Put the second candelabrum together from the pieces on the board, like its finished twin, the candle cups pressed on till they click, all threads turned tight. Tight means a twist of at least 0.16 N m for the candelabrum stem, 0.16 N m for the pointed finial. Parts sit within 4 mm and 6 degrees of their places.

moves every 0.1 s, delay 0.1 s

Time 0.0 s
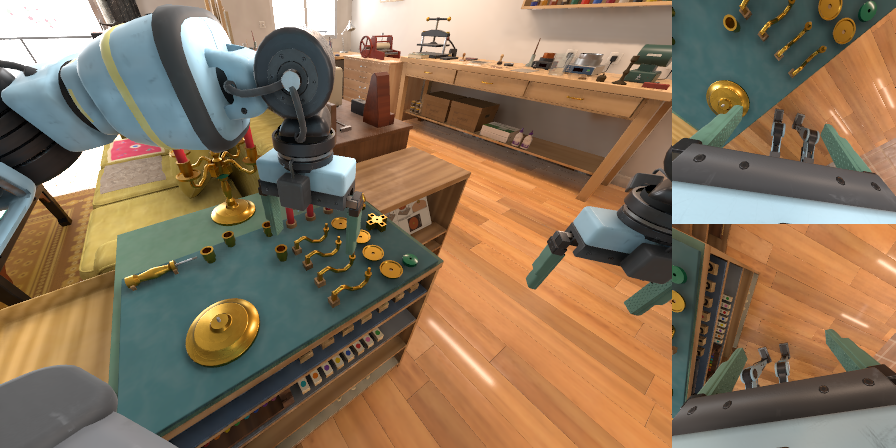C539 R587577301500600501594500466110e624534233 L492564317501600500594499466110e415521311 E520540

hold
R500497500e500506502 L500497500e502507503
R500489500e498513504 L500489499e505516506
R500481500e496513506 L500481500e507515507
R500476500e493509507 L500476500501500500500e509510505
R500475500e492505507 L500475500e510505503
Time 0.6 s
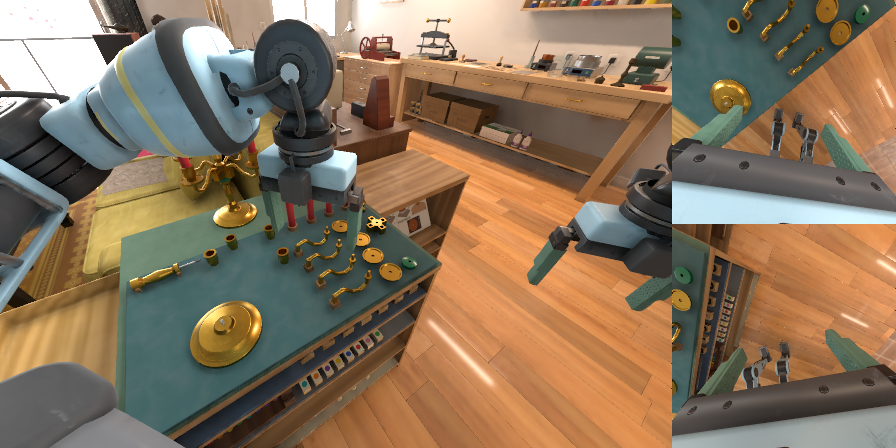C539 R587576302500600501594501466110e624543236 L492563318501600500594499466110e418531314 E520540

R500478500e491504507 L500478500500500500500e510503502
R500486500e492504505 L501486500e508503501
R500495500e495502502 L501494501e506506500
Le503505500
L500501500
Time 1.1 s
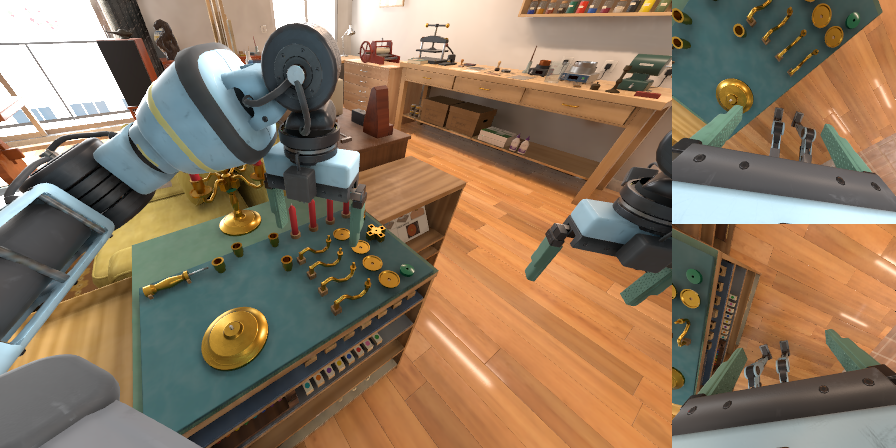C539 R588577304500600501594501465110e621554241 L493565320501600501594499465110e423543318 E520540

hold
hold
hold
B500500504
B501500512
B502500522
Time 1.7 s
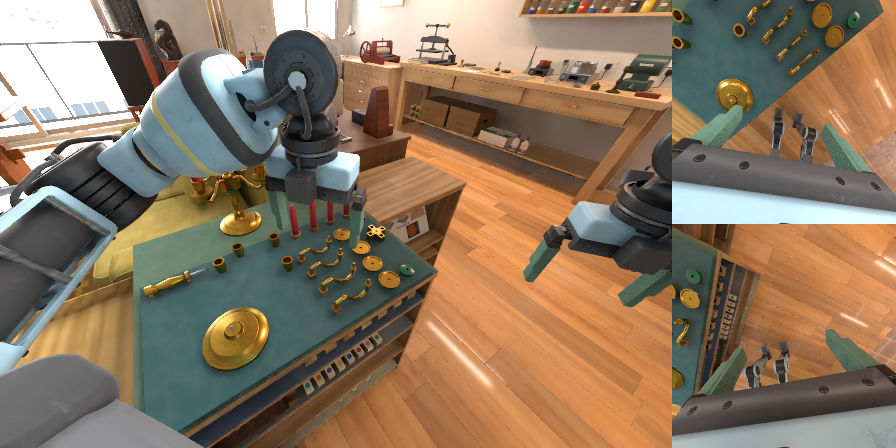C539 R588578305500600501594501465110e621555241 L493565320501600501594500465110e423543318 E520540

L500500500499500500500 B503499532
B504499540
L500500500 B504499549
B505499556
B506499562
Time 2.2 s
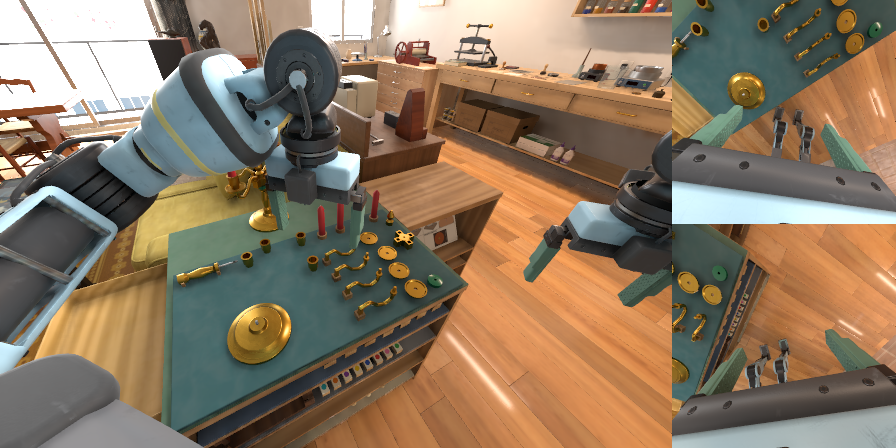C539 R588578305500600501594501466110e621555241 L493565320501600500594499465110e423543318 E520540

B506500568
B506500573
B507499577
B507499580
B507499582
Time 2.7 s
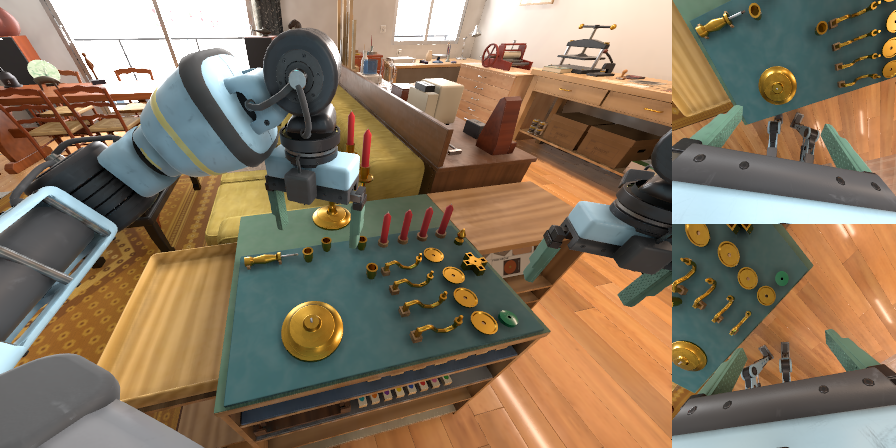C539 R588578305500600501594500466110e621555241 L493565320501600500594499465110e423544318 E520540

B507499582
B507499581
B507499579
B507499576
B507499571
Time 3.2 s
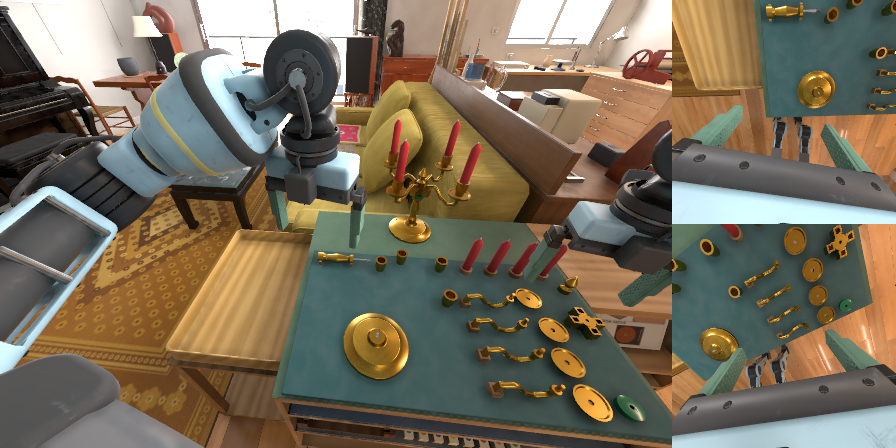C539 R588578305500600501594501466110e621555241 L493565320501600500594499465110e423544318 E520540

B506499567
B505499561
B505499554
B504499546
B503500538
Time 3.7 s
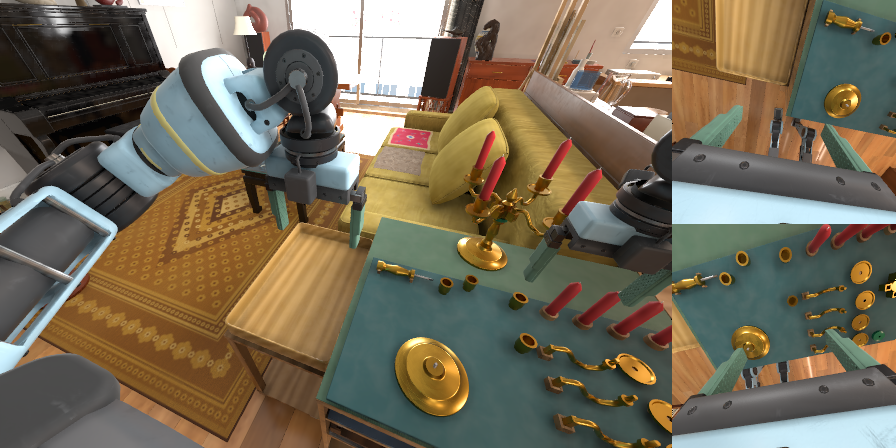C539 R588578305500600501594500465110e621555241 L493565320501600500594499465110e423544318 E520540

B503500529
B502500519
B501500510
hold
hold
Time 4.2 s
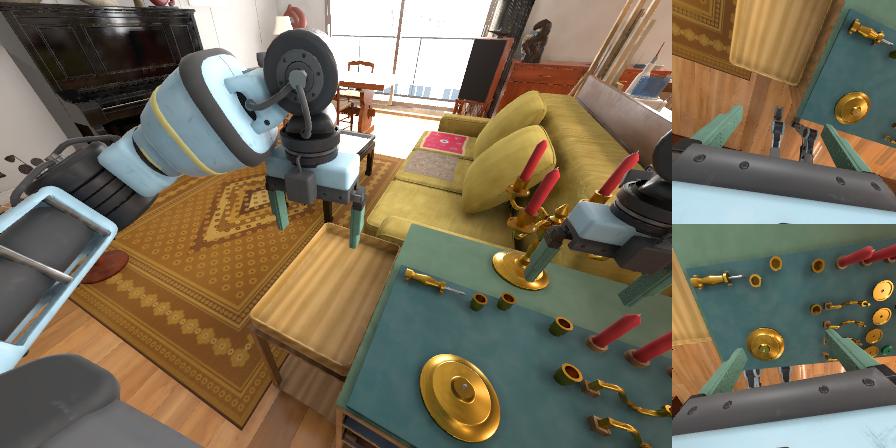C539 R588578304500600501594500465110e621555241 L493565320501600500594499465110e423544317 E520540

hold
hold
L492500503e489495498
L482500506e477488495
L473500510e468486492
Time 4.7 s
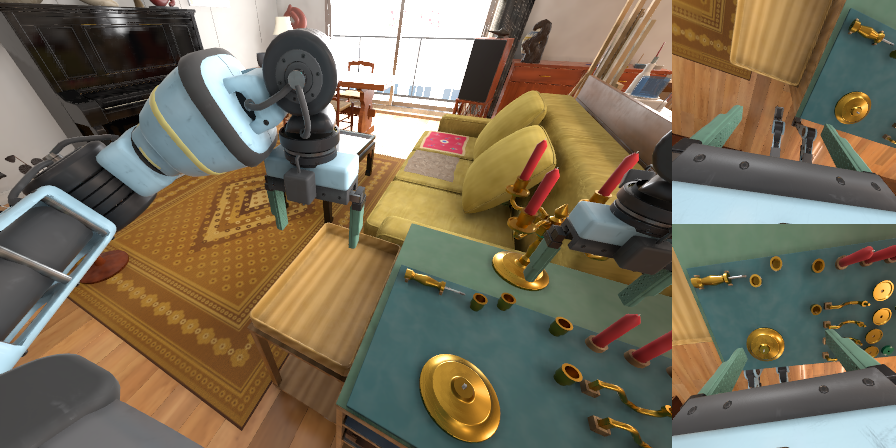C539 R588578305500600501594501466110e621555241 L492565321501600500594499465110e422543317 E520540

L468500512e464484489
L472500510e469486490
L480499507e479490491
L490500504e489494495
hold
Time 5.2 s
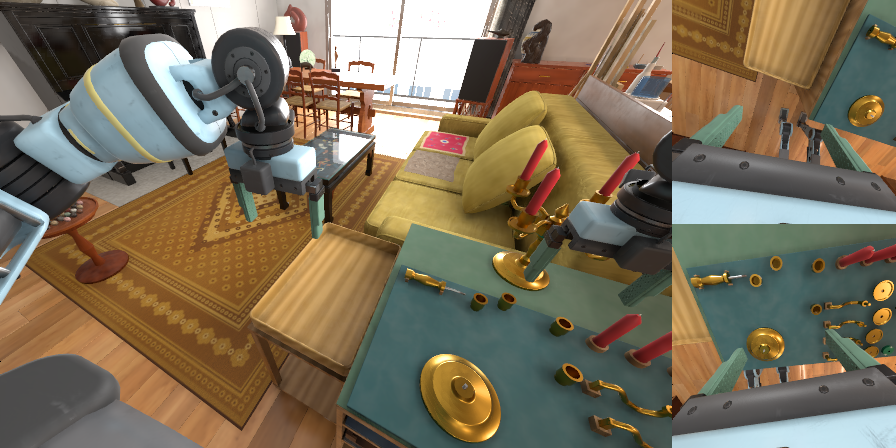C539 R588578304500600501594501466110e621555241 L478565326501600500594499465110e406535312 E520540

hold
hold
E498501
E483505
E455512
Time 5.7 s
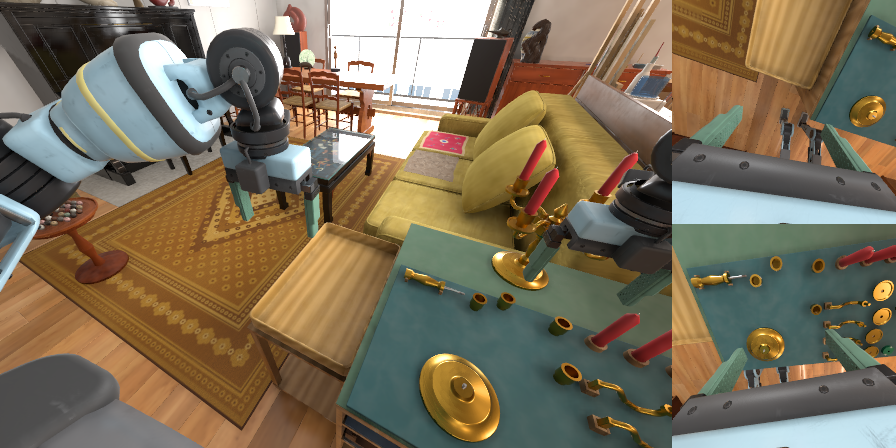C539 R588578305500600501594501466110e621555242 L477565326501600500594499466110e405535311 E520540

E420522
E390530
E371535
E366537
E378533
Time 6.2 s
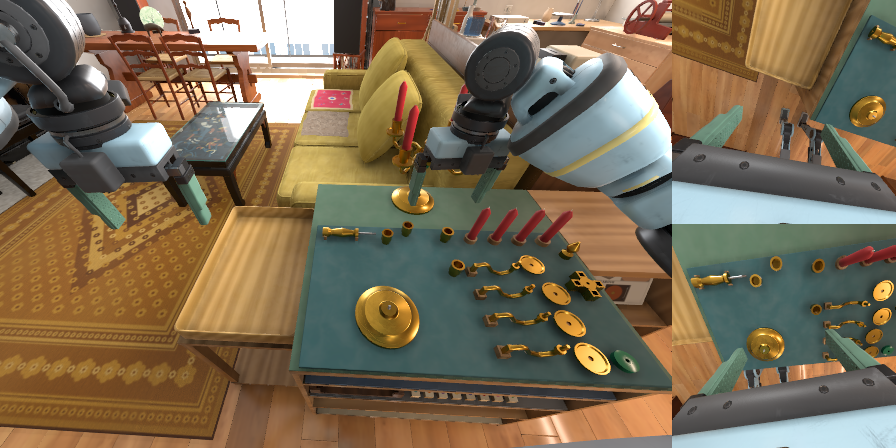C547 R541575339499600501599501515110e600552298 L433562305501600501599499514110e376532257 E492547

E404526
E440516
hold
hold
hold
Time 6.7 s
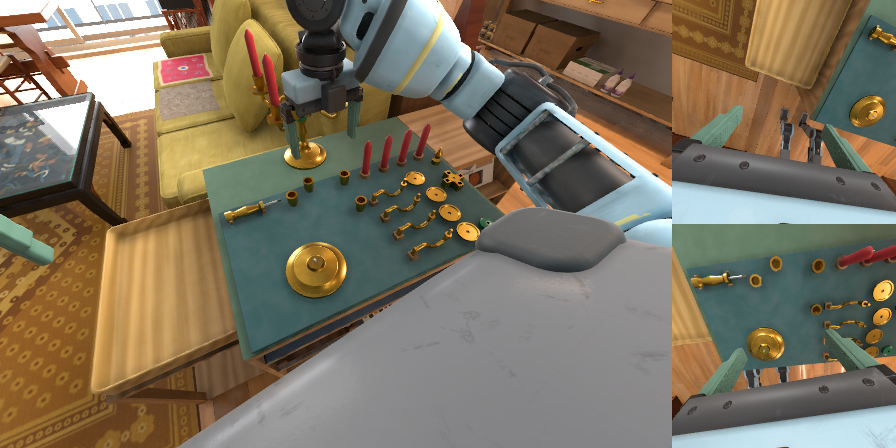C553 R493572347499600501585501553110e563549334 L408560272500600501585499553110e375530206 E468554

hold
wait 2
R492505501498507501495e497499500
R483512501496515501484e491494501
R473519502493524502500e485491501
R466523503491531503489e482493500
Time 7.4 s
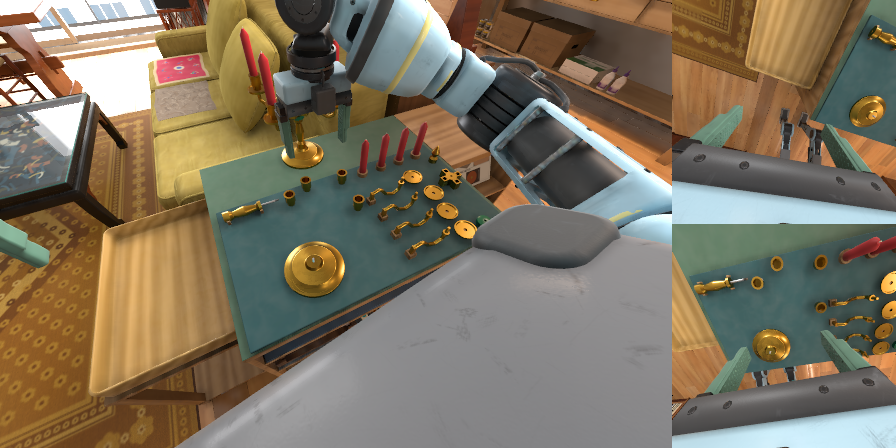C554 R489575347498600498590503544094e561548334 L408560272500600501584499554110e376529206 E468554

R462526504490535503500e477501498
R459528504490537504489e473510497
R458528504490538504500
R458529505489537504489
R457529505489537504500
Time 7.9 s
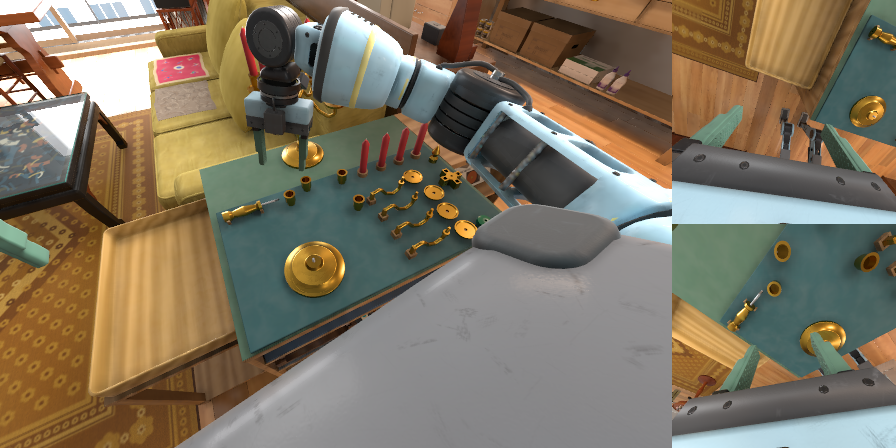C554 R469588349486598483598510481071e548550333 L408560272500600501584499554110e376529206 E468554

R458529505490537504489
R458529505490538504500
R459531506490536503494
R466537505492530503500
R476541504495522502500
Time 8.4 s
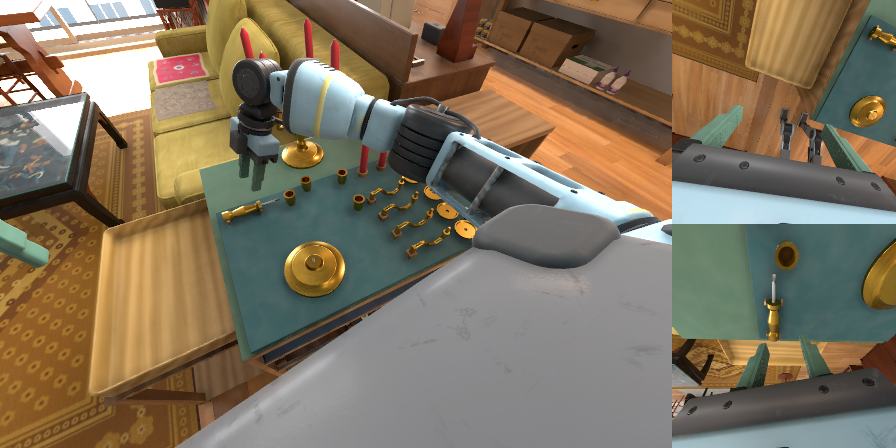C554 R446604351467592479563505422043e532559327 L408559272500600501584499554110e376529206 E468554

R487533503497512502500e490512492
R495522501
R499513500
R500508499500501500500
R500503500
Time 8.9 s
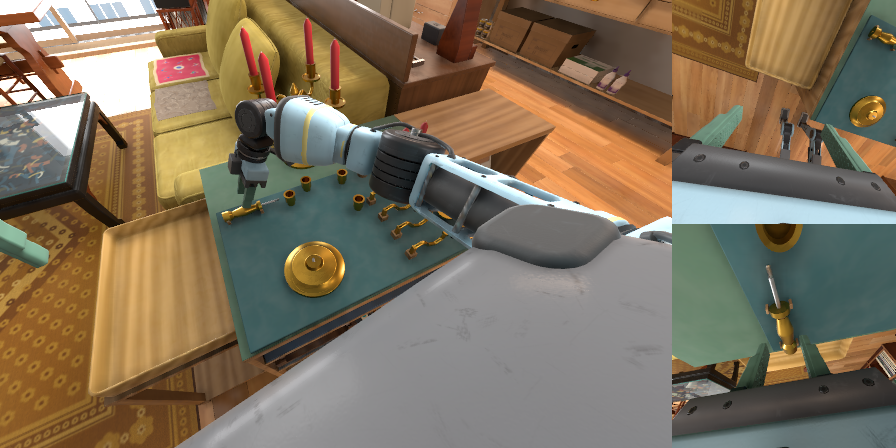C554 R439618352461590481545501411043e527565323 L408559272500600501584499554110e376529206 E468554

hold
R500500500
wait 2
R498505498
R497511495501500500500
R496517495
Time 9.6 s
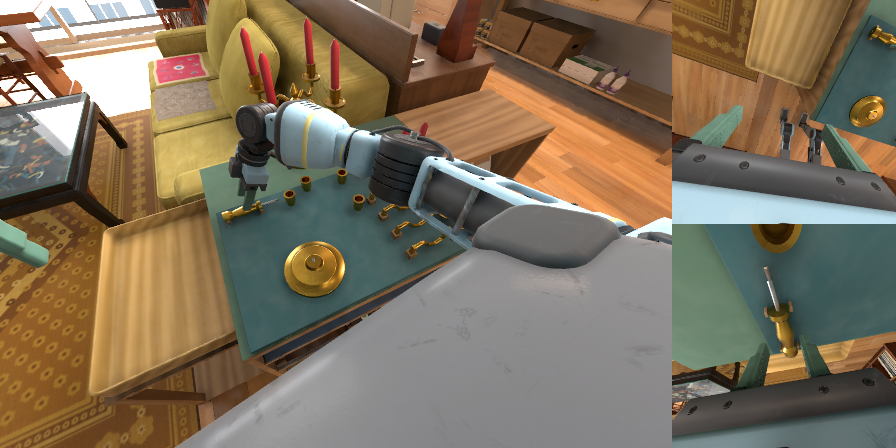C554 R439621352461590482544501410043e527565323 L408559272500600501584499554110e376529206 E468554

R496519497
R497518497
R498513498
R499507499
R499502500
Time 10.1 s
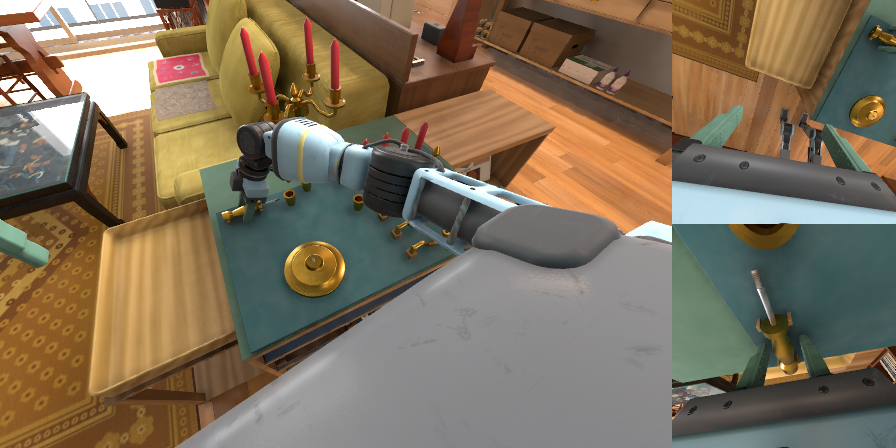C554 R437629350461590482544501410043e524569320 L408559272500600501584499554110e376529206 E468554

hold
R500500500500500500473
hold
hold
hold
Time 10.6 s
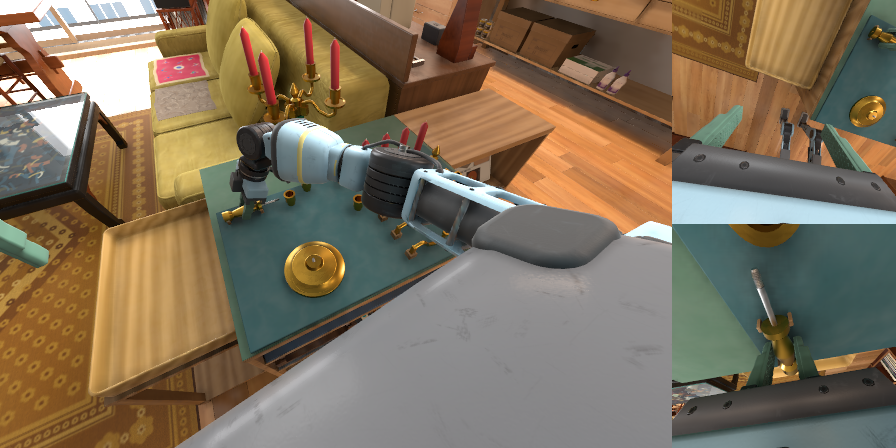C554 R437629350461590482544502410026e524569319 L408559272500600501584499554110e376529206 E468554

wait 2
R500490500
R501480499500499500500
R503468498502494499500
R508465495505487497500
R513473492509477494500e507482508
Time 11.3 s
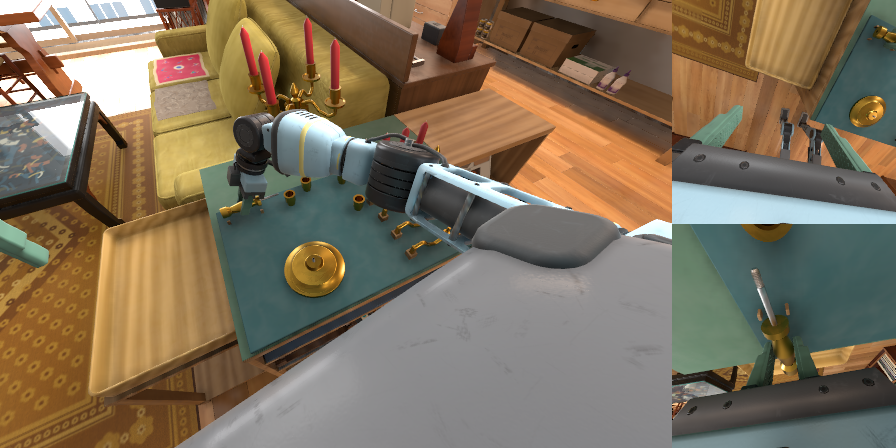C554 R438622350462591482548502412026e526567321 L408559272500600501584499554110e376529206 E468554

R518486489512469492500e506485507
R520492488513466491500e506490505
R521494489514466491500e508491506
R520494489514465492500e508489507
R520494490513466491500
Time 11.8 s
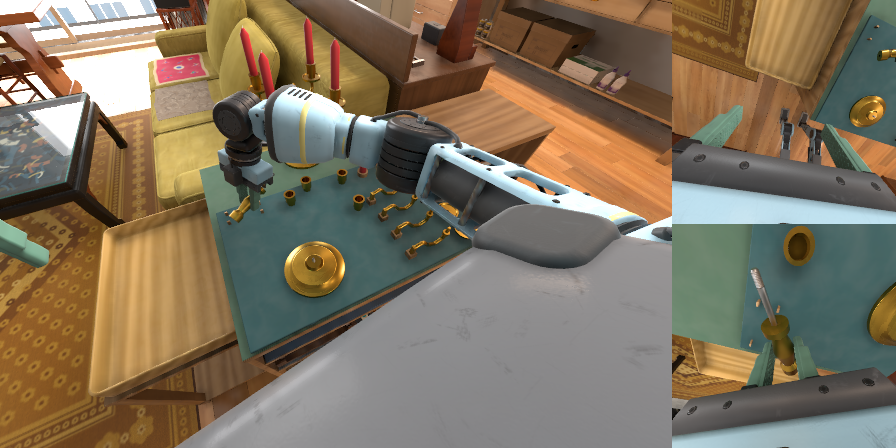C554 R447614344484598489587509451026e530560325 L408560272500600501584499554110e376529206 E468554

R519493490513466491500
R519493491514466492500
R517493490514466499500
R514493490513466505500
R513493490513466508500e539496510
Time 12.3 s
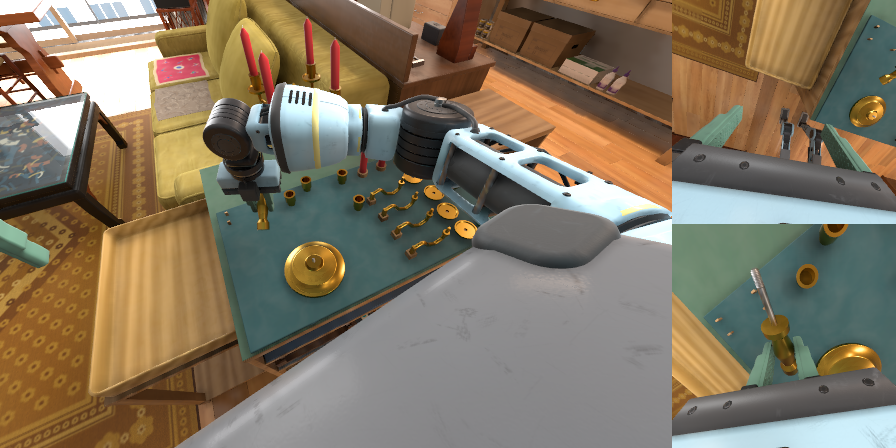C554 R457611339495599511599503515026e538556329 L408560272501600501584499554110e376529206 E468554

R513493489513466510500e540496508
R513492488512466510500e542497506
R513493487512467509500e540499503
R512493487513467509500e540499501
R512492486512466510500e543498499
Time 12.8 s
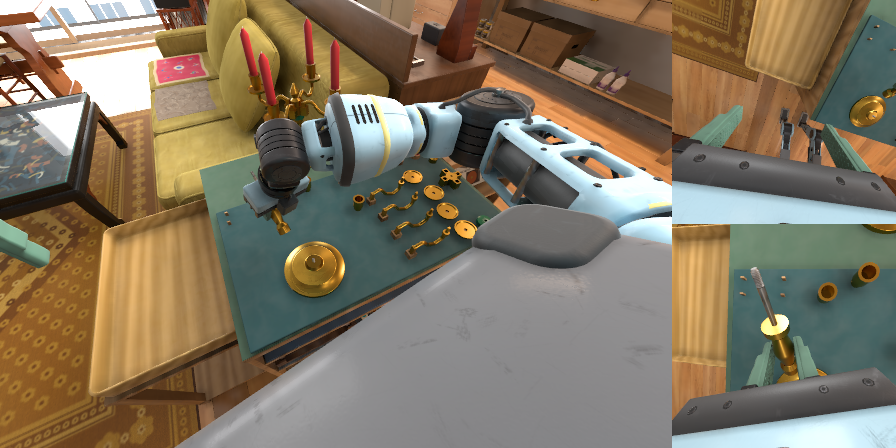C554 R464608333467591523569507572026e559555333 L408560272500600501584499554110e376530206 E468554

R513492485509466512500e546498496
R513492484506467513500e546498493
R512492484501469513500e541495492
R511493484498472513500e533491492
R510493486497474512500
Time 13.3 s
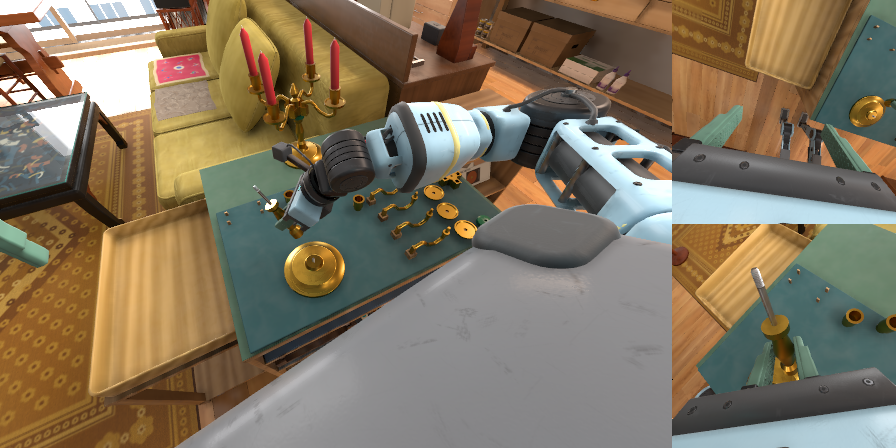C554 R471604324437577506513503599026e582553331 L408559272500600501584499554110e376529206 E468554

R510493487497477511500
R509494488496479510500
R510493488497478511500e513520491
R511493486497476512500e511531489
R513493485497474513500e506535488
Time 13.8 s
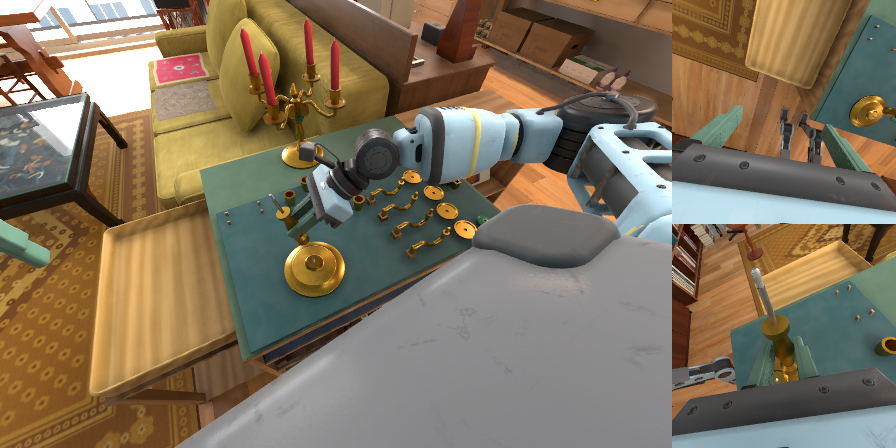C554 R477600317427563472469506595026e594555327 L408560272500600501584499554110e376530206 E468554

R514494484496472513500e499531491
R517497482496470514500
R513502486497477512500
R506509493499488506500
R502512497
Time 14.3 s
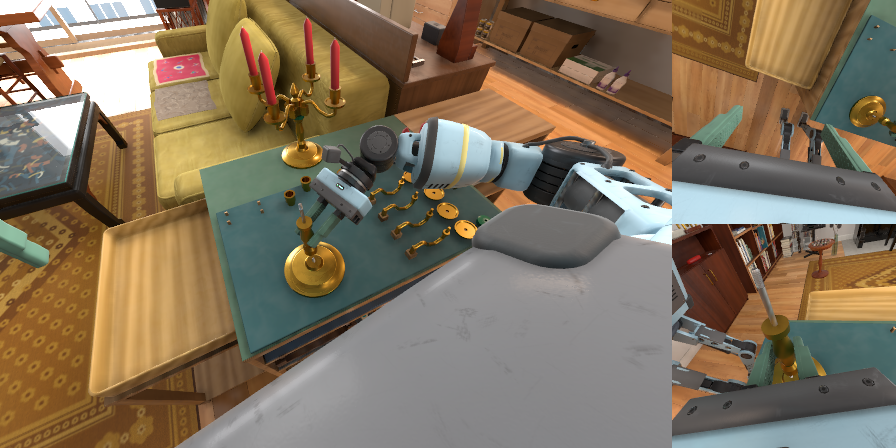C554 R485598309437543435428499569026e594570323 L408560272500600501584499554110e376529206 E468554

R500509499500499500500
R500505500
hold
hold
hold
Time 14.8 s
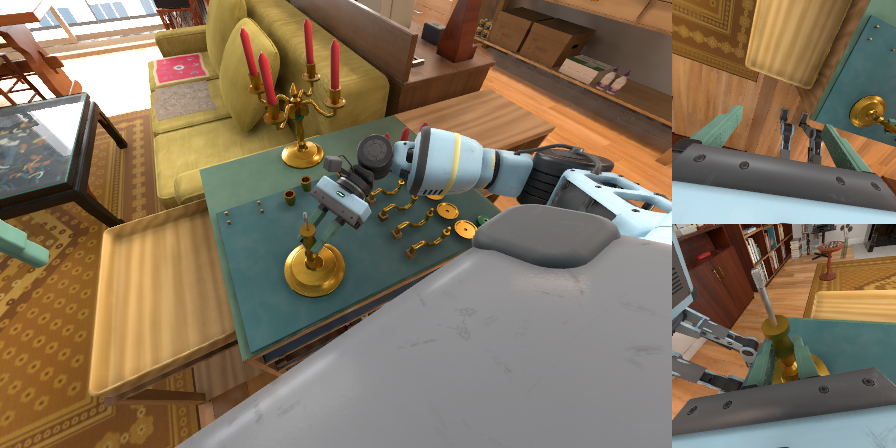C554 R485603309439543433425498567026e592572322 L408560272500600501584499554110e376529206 E468554

hold
R501504501499500501500
R502508501
R502509501499500500500
R501508500
R500507500
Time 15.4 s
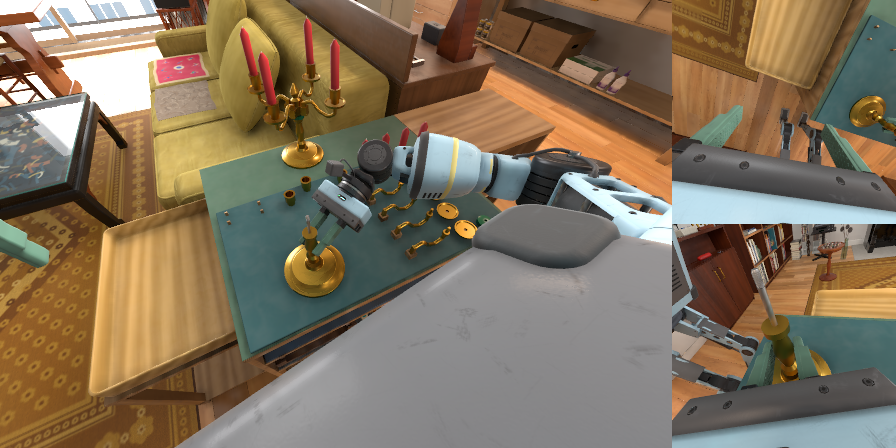C554 R486606309439542433425498567026e592573321 L408560272500600501584499554110e376529206 E468554

R500506500
R500504500
hold
R500502500
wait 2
R500503500500500500518
hold
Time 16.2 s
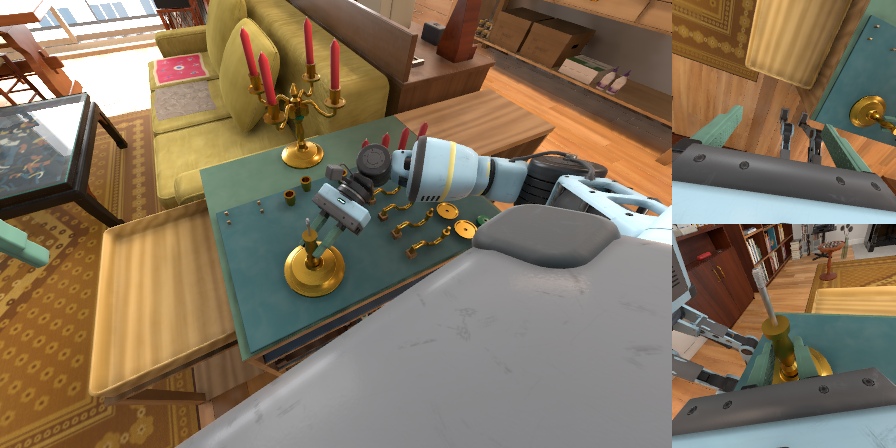C554 R486608309439541432425499567026e592575321 L408560272500600501584499554110e376529206 E468554

hold
hold
R501499500503498499500
R501497499507493496500
R501495498512488493500
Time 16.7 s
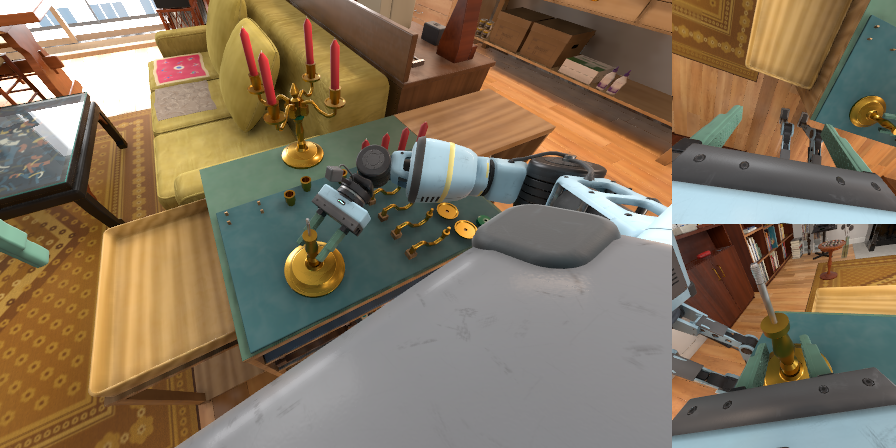C554 R486608309440543432425498566044e591574321 L408560272500600501584499554110e376529206 E468554

R501492497518483491500e478480516
R502490497522479489500e471475519
R502489499524477488500
R502491500525477489500
R501491501527476491500
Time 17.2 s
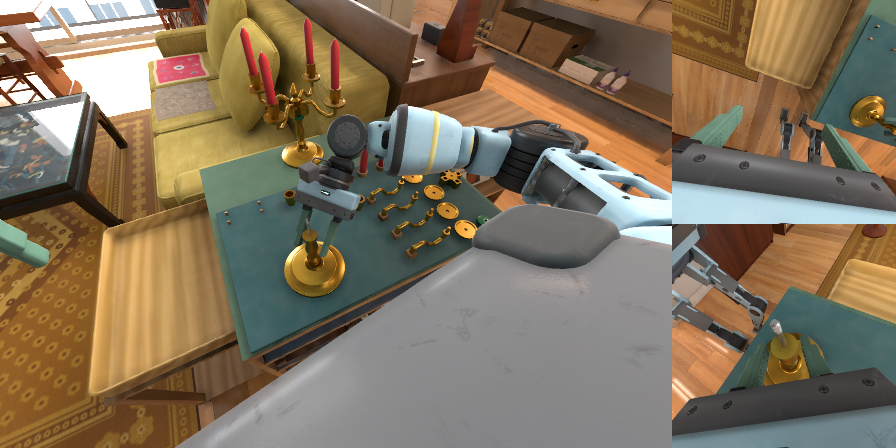C554 R487604308471573438407495537044e579564329 L408560272500600501584499554110e376529206 E468554

R501492501527476494500
R499493502527477497500
R498494503527477499500e478479505
R498494503526478500500
R498494502521482500500
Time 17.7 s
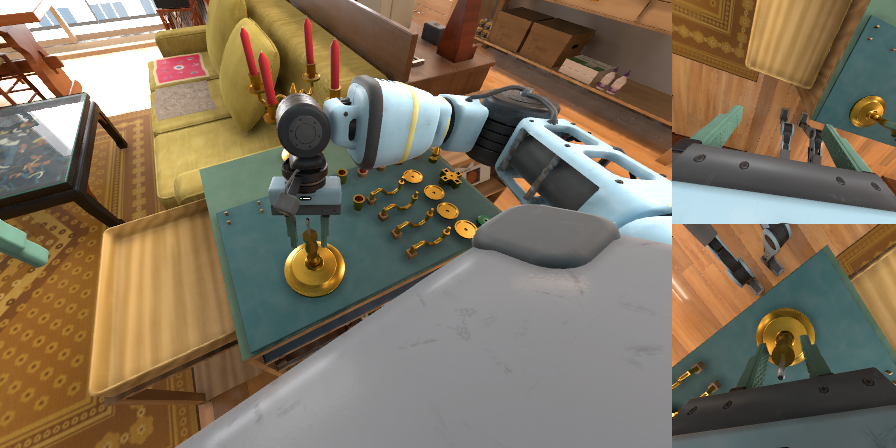C554 R487600309498597477400496491044e564553334 L408559272500600501584499554110e376529206 E468554

R498496501514488500500
R499498501508493500500
R500499501504496500500 L500500500
R500500500502498500500
R500500500501499500500
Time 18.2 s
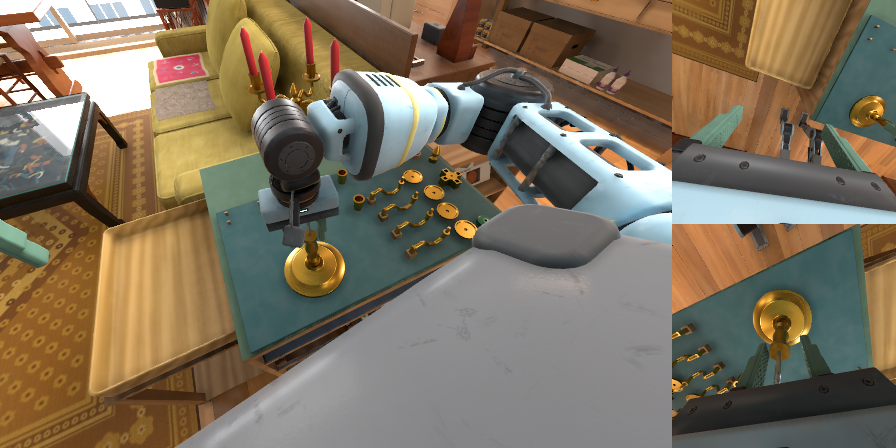C554 R486598310500600501405501470044e559549334 L408559272500600501584499554110e376529206 E468554

hold
hold
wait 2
R502502501499500501500
R504505502498500501473
R504504502
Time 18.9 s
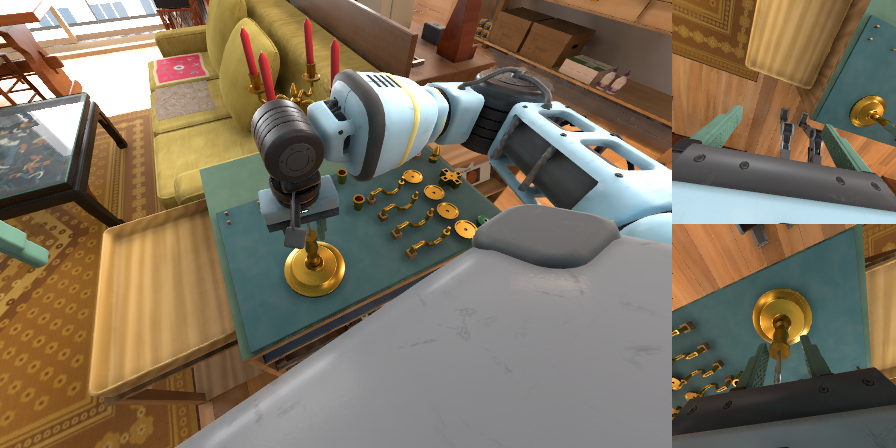C554 R486599310500600502405500469044e560549334 L408559272500600501584499554110e376529206 E468554

R502502501499499500500
R500500500
hold
R499501500
R499501500500504500500
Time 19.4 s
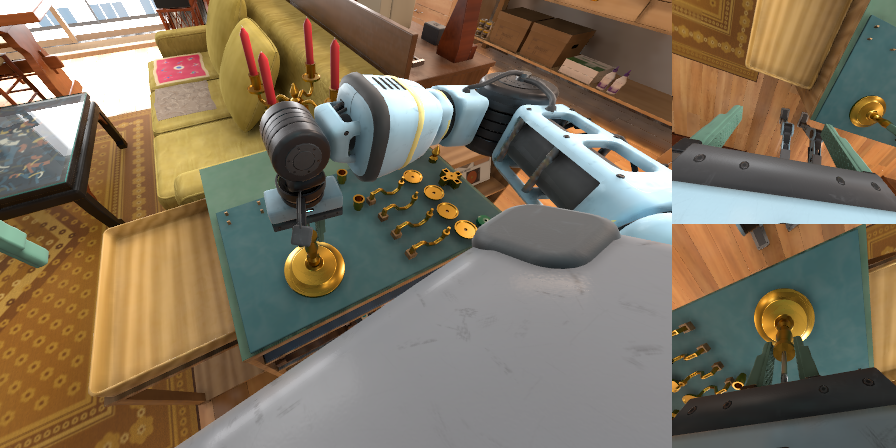C554 R487600310499600500405500468027e561550334 L408559272500600501584499554110e376529206 E468554

R499501500500522500500
R499501500500542500500
R499501500500552500500e500502500
R500501500500554500500
R500501500500553500500
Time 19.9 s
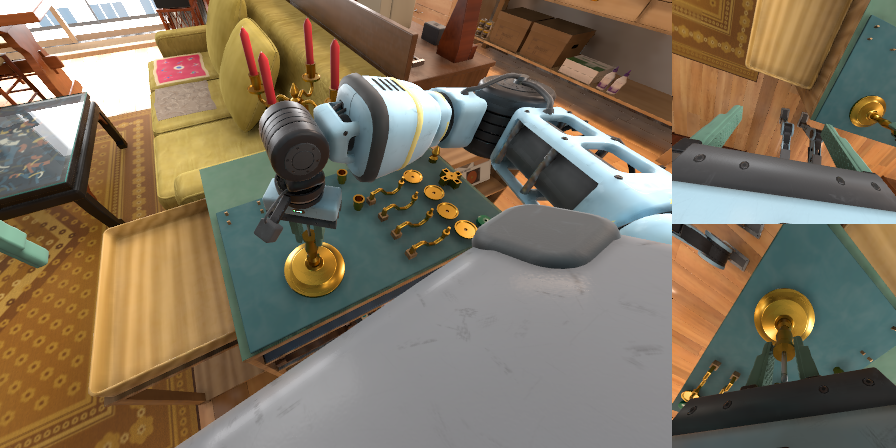C554 R487600310500600500404500529027e561551334 L408559272500600501584499554110e376529206 E468554

R500501500500553500500
R500501500500553500500e502503500
R501501499500553500500
R501501499500553500500
R501501499501553500500
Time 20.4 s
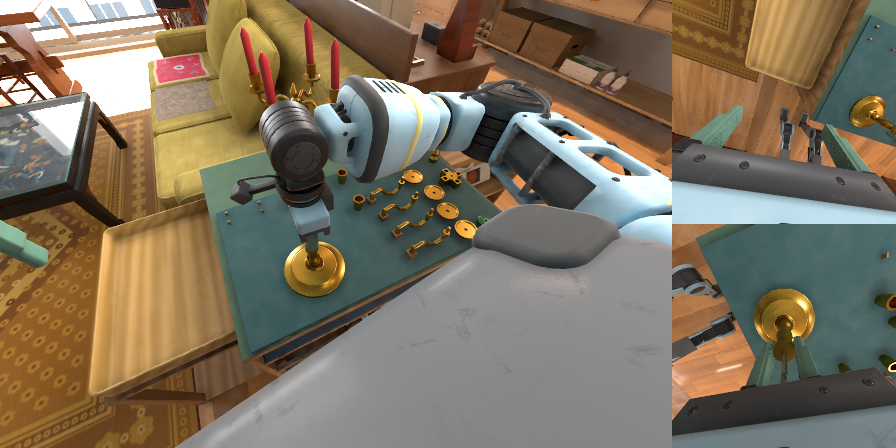C554 R487600310499600500472500596027e561553334 L408559272500600501584499554110e376529206 E468554

R501501499501553500500e499504499
R501501498500553500500
R501501498500553500500
R501501498500553500500e499503499
R501501498500553500500
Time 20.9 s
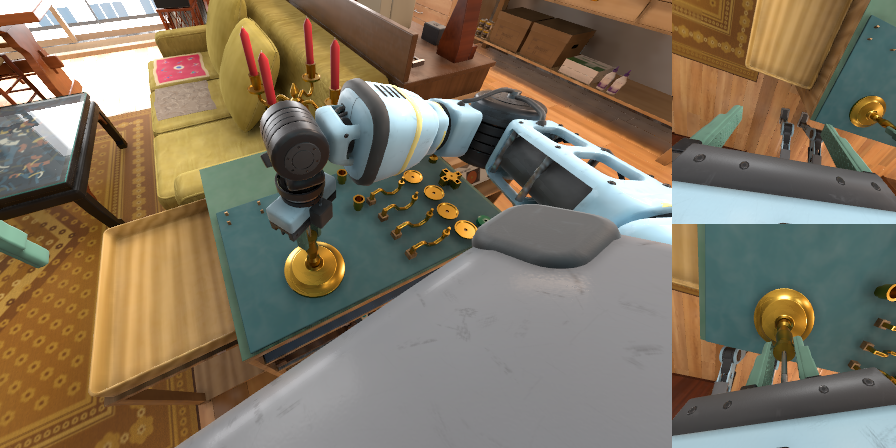C554 R487600311499600500565501576027e561555333 L408560272500600501584499554110e376529206 E468554

R501501497500553500500
R501501497500553500500
R500501497500553500500e500503500
R500501497500553500500
R500501497500552500500
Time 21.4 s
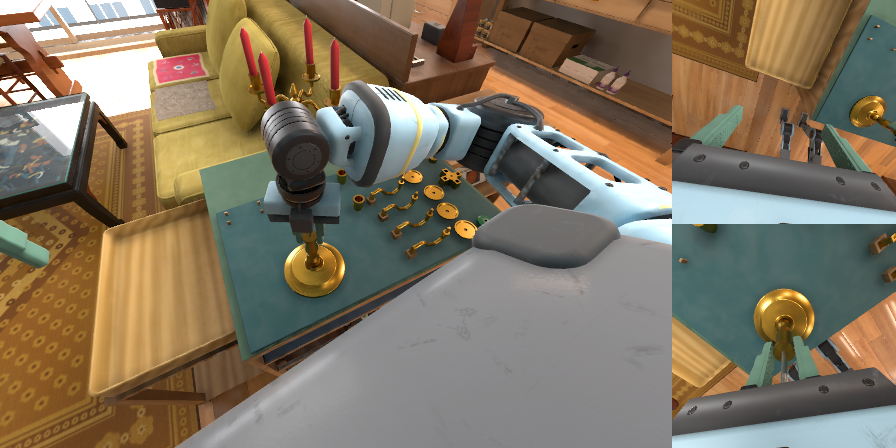C554 R487600311499600500599501487027e561557333 L408560272500600501584499554110e376529206 E468554

R500501497500553500500
R499501497500549500500
R499501497500531500500
hold
hold
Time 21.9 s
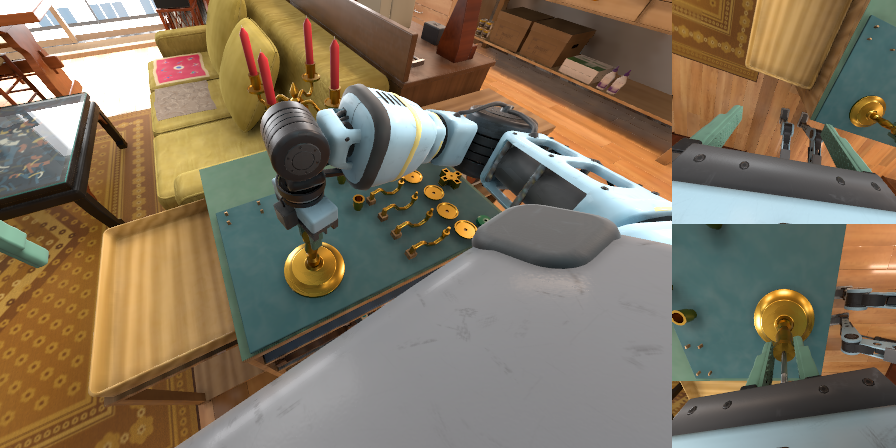C554 R487600311500600500562501421027e561560332 L408559272500600501584499554110e375529206 E468554

hold
R499501497499499500511
hold
R499501498
hold
R500500501500488500500e501495501
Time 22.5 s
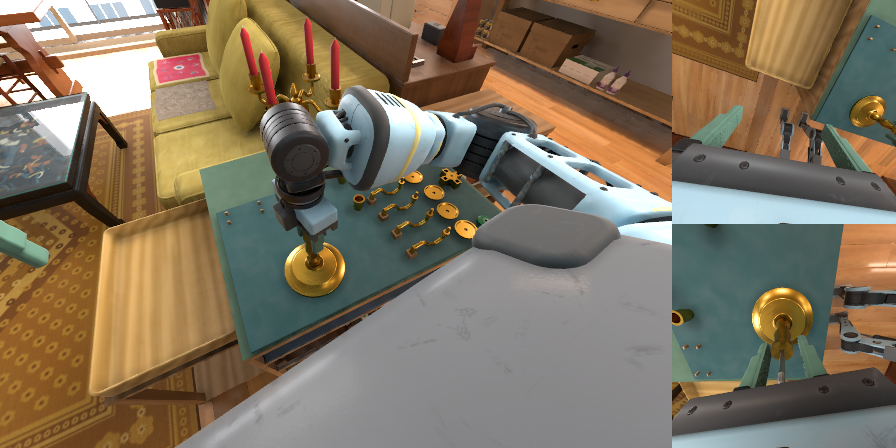C554 R487600310500600500562500422038e560561332 L408560272500600501584499554110e376529206 E468554

R500500500500466500500
R500499500500451501500
R500500500500446500500
R500500500500445500500e501493502
R500500500500444500500
